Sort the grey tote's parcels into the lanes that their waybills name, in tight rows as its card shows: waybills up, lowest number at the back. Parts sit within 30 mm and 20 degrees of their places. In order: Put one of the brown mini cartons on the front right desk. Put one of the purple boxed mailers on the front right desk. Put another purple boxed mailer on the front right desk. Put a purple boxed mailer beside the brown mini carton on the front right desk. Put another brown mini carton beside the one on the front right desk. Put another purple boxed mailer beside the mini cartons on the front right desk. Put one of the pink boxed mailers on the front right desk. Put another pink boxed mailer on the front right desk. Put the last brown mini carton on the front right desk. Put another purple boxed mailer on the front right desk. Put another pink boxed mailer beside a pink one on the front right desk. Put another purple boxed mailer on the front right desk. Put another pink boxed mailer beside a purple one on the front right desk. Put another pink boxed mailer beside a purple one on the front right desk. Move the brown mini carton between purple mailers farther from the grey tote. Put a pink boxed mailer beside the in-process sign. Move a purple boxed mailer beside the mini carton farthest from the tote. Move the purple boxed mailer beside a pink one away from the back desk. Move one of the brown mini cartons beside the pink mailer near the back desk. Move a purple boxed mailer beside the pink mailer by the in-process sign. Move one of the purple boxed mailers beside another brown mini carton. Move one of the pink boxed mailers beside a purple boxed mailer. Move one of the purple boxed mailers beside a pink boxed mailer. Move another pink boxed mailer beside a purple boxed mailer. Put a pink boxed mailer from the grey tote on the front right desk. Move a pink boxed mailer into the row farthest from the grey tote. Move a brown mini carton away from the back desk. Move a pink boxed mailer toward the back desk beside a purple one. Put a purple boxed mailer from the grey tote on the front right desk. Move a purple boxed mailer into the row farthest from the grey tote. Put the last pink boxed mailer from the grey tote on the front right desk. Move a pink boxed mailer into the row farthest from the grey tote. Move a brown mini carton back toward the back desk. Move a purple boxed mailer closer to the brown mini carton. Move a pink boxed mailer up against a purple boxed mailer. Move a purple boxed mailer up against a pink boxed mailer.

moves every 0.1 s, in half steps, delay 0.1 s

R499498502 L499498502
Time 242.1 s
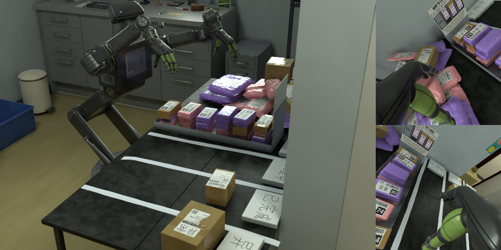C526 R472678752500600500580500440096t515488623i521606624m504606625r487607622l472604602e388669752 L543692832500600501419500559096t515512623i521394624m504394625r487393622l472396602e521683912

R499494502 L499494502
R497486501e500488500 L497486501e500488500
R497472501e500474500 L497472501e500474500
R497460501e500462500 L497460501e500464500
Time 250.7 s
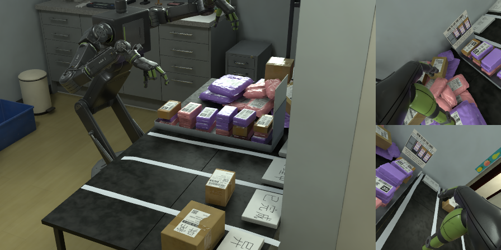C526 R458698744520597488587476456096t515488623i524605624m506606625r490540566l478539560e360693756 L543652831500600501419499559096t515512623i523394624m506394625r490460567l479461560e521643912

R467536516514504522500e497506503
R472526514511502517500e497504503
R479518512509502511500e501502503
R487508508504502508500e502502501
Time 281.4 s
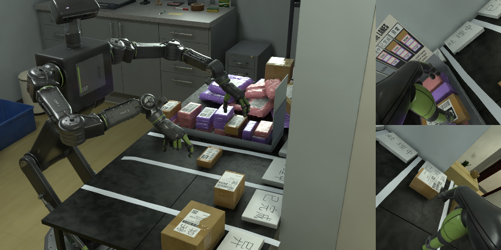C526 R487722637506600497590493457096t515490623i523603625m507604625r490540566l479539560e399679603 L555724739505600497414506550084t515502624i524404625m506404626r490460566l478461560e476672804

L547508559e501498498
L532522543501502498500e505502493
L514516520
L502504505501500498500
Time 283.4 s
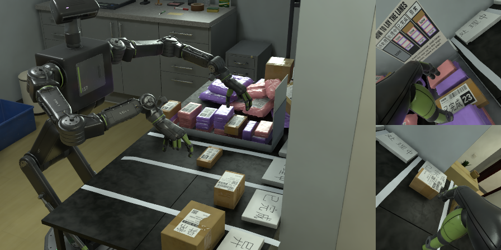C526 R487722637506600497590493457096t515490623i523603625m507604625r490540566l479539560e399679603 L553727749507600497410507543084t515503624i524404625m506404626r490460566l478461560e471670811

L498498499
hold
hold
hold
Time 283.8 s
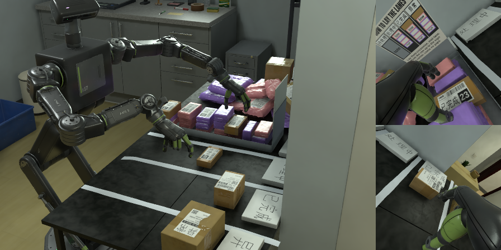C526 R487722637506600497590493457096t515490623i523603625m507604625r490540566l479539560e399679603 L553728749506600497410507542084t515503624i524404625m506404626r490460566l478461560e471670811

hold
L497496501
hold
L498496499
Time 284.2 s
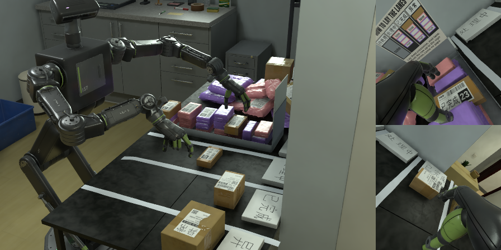C526 R487722637506600497590493457096t515490623i523603625m507604625r490540566l479539560e399679603 L553728750506600497410507542084t515503624i524404625m506404626r490460566l478461560e470670811

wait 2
L489484509500498500500
L476474521
L459482539500496500500
L449498550500494500500
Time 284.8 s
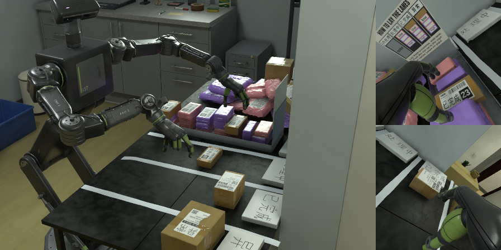C526 R487722636506600497590493457096t515490623i523603625m507604625r490540566l479539560e399679603 L548725754506600497409507541084t515503624i524404625m506404626r490460566l478461560e466667816

L449506548500494500500
L460506537500496500500
L476504519
hold
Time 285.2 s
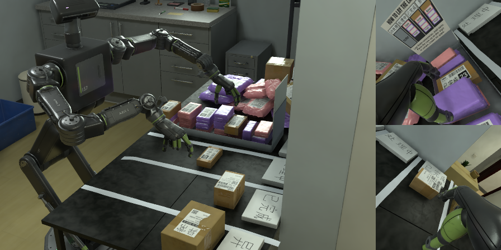C526 R487722637506600497590493457096t515490623i523603625m507604625r490540566l479539560e399679603 L540726762507600497408507538084t515503624i524404625m506404626r490460566l478461560e459662823

hold
hold
L491520482500502500500t500497501
L486544466t500498501i500502500m500502500
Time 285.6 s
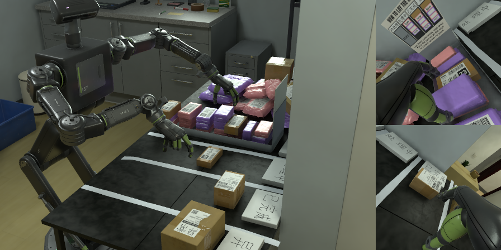C526 R487722637506600497590493457096t515490623i523603625m507604625r490540566l479539560e399679603 L540728761506600497408507538083t515502624i524404625m506404626r490460566l478461560e460663823

L489554471500502500500t500499500
L493548485
L496542494
L496536499
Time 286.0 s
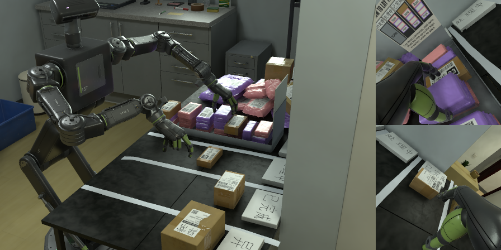C526 R487722636506600497590493457096t515490623i523603625m507604625r490540566l479539560e399679603 L539738757506600497408507539080t515501624i524406625m506405626r490460566l478461560e463667820

L497520501
L498506499
hold
hold
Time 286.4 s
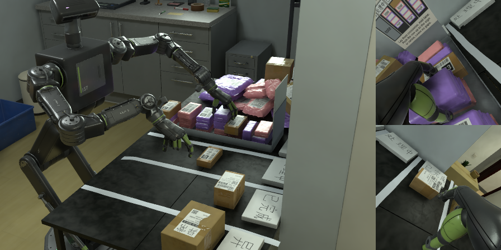C526 R487722637506600497590493457096t515490623i523603625m507604625r490540566l479539560e399679603 L539743757506600497408507539080t515501624i524406625m506405626r490460566l478461560e463668819

Rt500501500i501500500m500499500 Lt500494500i500505500m500505500
hold
Lt500494500i500505500m500505500
Lt499500500i500505500m500505500
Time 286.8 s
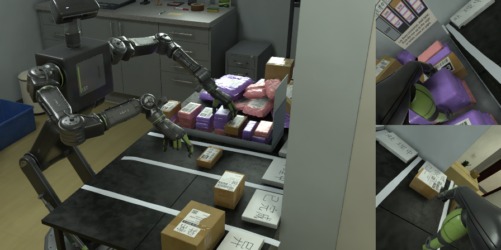C526 R487722637506600497590493457096t515491623i524602626m507603625r490540566l479539560e399679603 L539743757506600497408507539071t516496624i524410625m506410626r490460566l478461560e463668819

Li500505500m500505500
Li500505500m500505500
Li500505500m500505500
Li500501500m500505500
Li500499500m500505500
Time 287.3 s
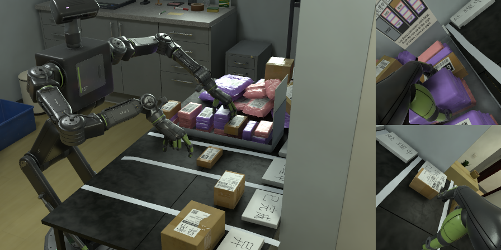C526 R487722636506600497590493457096t515491623i524601626m507603625r490540566l479539560e399679603 L539742757506600497408507539066t515498624i524416625m506417626r490460566l478461560e463668819

Lt501491501i500503500m500502499
Lt501478499i499510499m500508498r500499498l501499498
Lt502466496i499516498m500514496r500500497
Lt502464495i499517498m500516496l501499497
Lt502464495i499518498m500518496r500500497
L498492499r500500497l500500498
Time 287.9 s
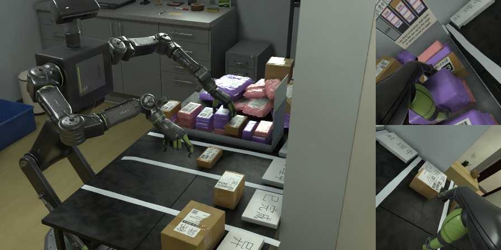C526 R487722637506600497590493457096t515491623i524601626m507603625r490540566l479539560e399679603 L539742757506600497408507539062t515495624i524417625m506418625r490460563l479460557e463668819

L498468499r500500497l500500498
L495440496t502464494r500500497l500500498
R493494502509504499500 L485422482494498506500
R489492502520508498500 L476418466487494514500m499517496r500499497l500499498
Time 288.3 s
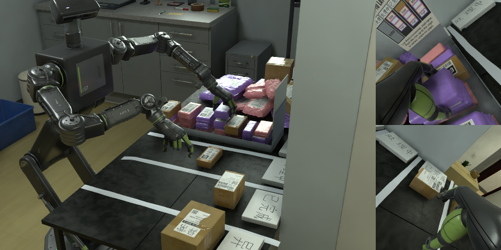C526 R487722637506600498590493457096t515491623i524601626m507603625r490540566l479539560e398679603 L538735756506600497408507539062t515495624i524418625m507418625r490460560l479460554e462665821

R486490504528510497500 L467436448482492521500
R484490505534510499500 L461458440479490524500
R484490505536512500500 L461472436476488526500t503464495r500499498l500499498
R483490507537512498500 L459476435476488528500
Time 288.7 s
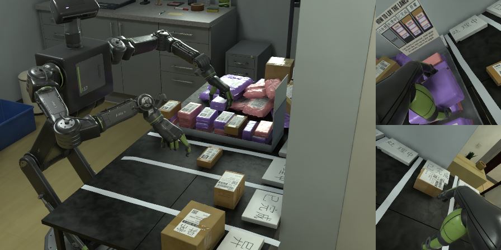C526 R485720639508598519586503449096t515491623i524601626m507603625r490540566l479539560e393682600 L531723745491598482405497532062t514495624i524418625m506418625r490459558l478459553e463665819

R481490506537512498500 L459476435476490528500e515504486
R481490506537512498500 L459476435476490526500r499498499e516504484
R481490506534512499500 L459476435476488526500e516504484
R481490506534512499500 L456478436476488528500
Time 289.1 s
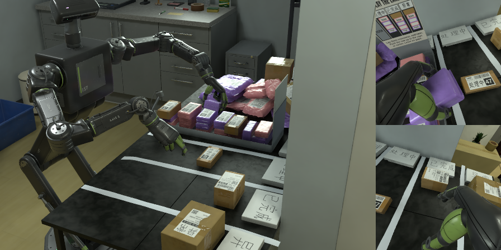C526 R481718641512588546581519444096t515491623i524601626m507603625r490540566l479539560e387686598 L521717728472588462405481525062t515495625i524418625m506418625r490457556l478458551e467666816

R483490507537512498500 L456478436476490528500
R483492507537512498500e468512493 L458480437476490526500
R482494509537510498500 L459482435476488526500
R482492509537510498500 L457484434476488528500
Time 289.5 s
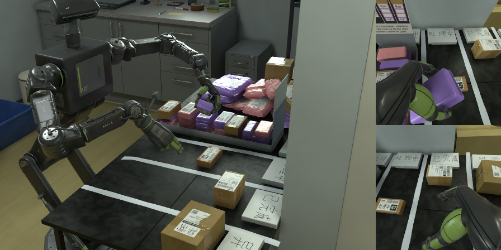C526 R478716644518572567576533444096t515491623i524601626m507603625r490540566l479539560e380689597 L512713714460573444408467522062t515495625i524418625m506418625r490457556l478458551e469668813

R480496508536512500500 L455486434476490528500
R480494508534512499500 L456486436476488526500
R480496508535512497500 L456486436476488526500
R482496509537512498500 L457488434476490526500
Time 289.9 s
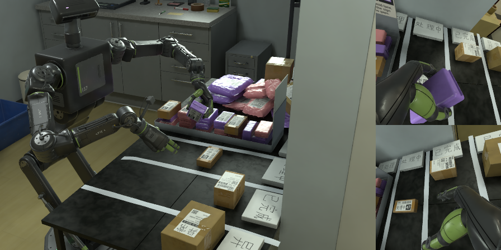C526 R475715646525552581571547448096t515491623i524601626m507603625r490540566l479539560e372693597 L502710699453553429415452521062t515495625i524418625m506418625r490457556l478458551e472672809

R482496509537512498500 L457490434476490526500
R482496511535512497500 L455492436476488528500
R482498511534512499500 L455494436476488528500
R481496512536512500500 L455494436476488526500
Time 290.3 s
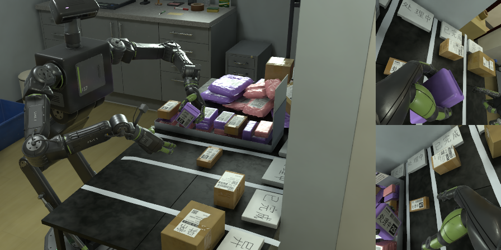C526 R472714648533532589567558454096t515491623i524601626m507603625r490540566l479539560e365698598 L494708686451532419423441523062t515495625i524418625m506418625r490457556l478458551e475677803

R481496512537512498500 L455492436476488526500e512530464
R482498511535510497500 L456494436476490526500e511534463
R484498509530510498500 L460494444480490523500e507538462
R489498509523508500500 L468494457483492518500e502536471
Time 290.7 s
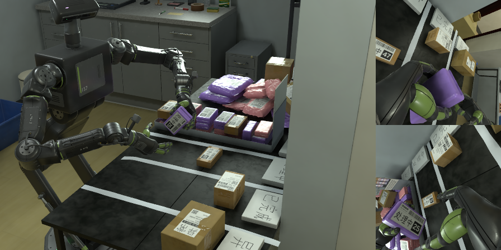C526 R468712651542506591564569466096t515491623i524601626m507603625r490540566l479539560e358702599 L485706670455506411434431529062t515495625i524418625m506418625r490457556l478458551e477685796

R494496506513504498500 L483494477490496509500e500522483
Le500506494
hold
hold
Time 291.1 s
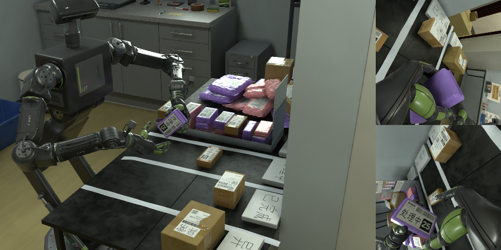C526 R468712652543500590564570469096t515491623i524601626m507603625r490540566l479539560e356703600 L483705667456500410436430531062t515495625i524418625m506418625r490457556l478458551e477688794

R497500501 L497498501
hold
hold
R497498503
hold
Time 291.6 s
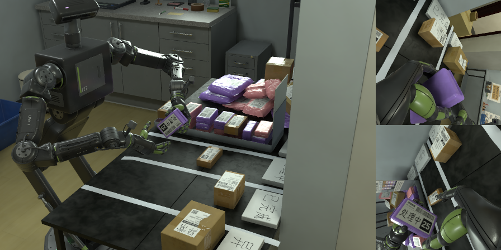C526 R468712652543500590564570469096t515491623i524601626m507603625r490540566l479539560e356703600 L483705667456500410436430531062t515495625i524418625m506418625r490457556l478458551e477688794

hold
Lt504464494
hold
R504500514499498502500t500508501i500498500m500494500
R517504536499496502500i500498500
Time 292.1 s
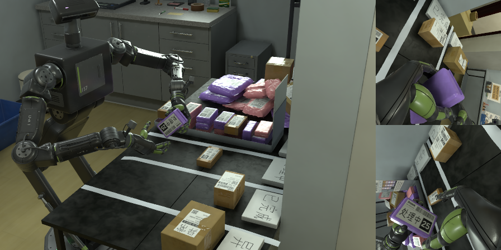C526 R468712653543500590564571469094t515492624i524600626m507602625r490540566l479539560e357704600 L482705667456500410436430531062t516495624i524418625m506418625r490457556l478458551e477688794

R530504555497494501500t500507500i500499499m500495500
R533504562497496503500t499505500m500495500
R528502560497498503500t499505500i500504498m500495500
R520500551t500506500i500507498m500495500
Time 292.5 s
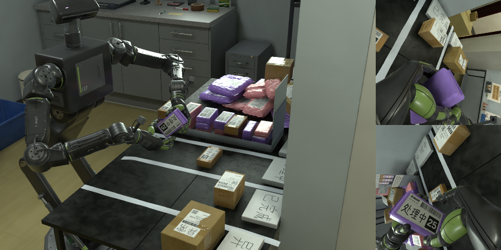C526 R475714665540503592564571470079t515501624i524595627m507594625r490540566l479539560e367708605 L483705667456500410436430531062t516494624i524417625m506418625r490457556l478458551e477688794

R511498536t500506500i500508498m500495500
R505498516t500505500i500508498m500495500
Rt500500501m500495500
Rt500499500m500495500
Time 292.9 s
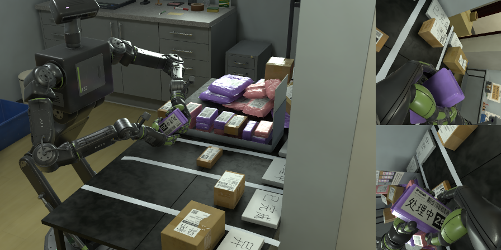C526 R476714670540503592564571470076t515505624i523603625m507588625r490540566l479539560e371709607 L483705667456500410436430531062t516494624i524417625m506418625r490457556l478458551e477688794

Rm500495500 Lt502465494
Rt500499500m500495500
Rm500495500
Rt501513500i500495501r500500499l500501499
Rt501526498i500489503m500490498r500500497l500500498
